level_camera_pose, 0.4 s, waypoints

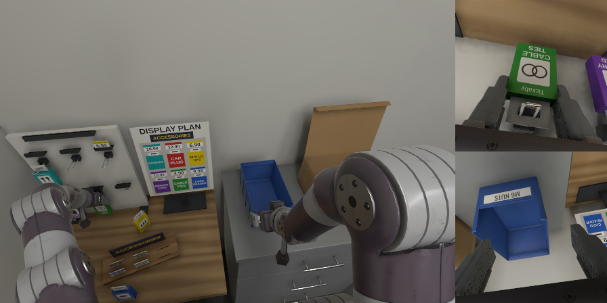R 126 605 367, -9 80 60, -99 0 -14, 94. L -536 795 541, -7 87 49, -99 0 -15, 55. Base. Camera 1653, 0 68 73, 100 0 0
R532651342491580560401500486094 L366699385493587549401500485055 B500500500

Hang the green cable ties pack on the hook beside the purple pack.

L366699385493587549401500485080
